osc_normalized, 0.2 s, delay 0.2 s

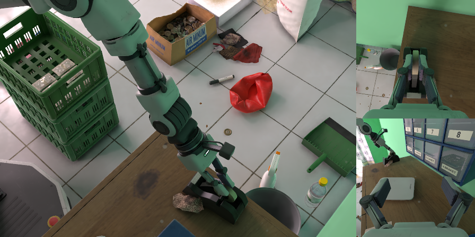R 590 -203 208, 56 83 -7, 83 -56 1, 96. L 722 382 106, 64 3 -77, 4 -100 0, 11. Camera 907 7 1019, -35 42 -84, 79 61 -2

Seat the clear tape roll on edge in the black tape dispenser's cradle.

[0.000, 0.000, 0.000, 0.000, 0.000, 0.000, -1.00, 0.005, -0.001, -0.031, 0.000, 0.000, 0.000, 0.84]
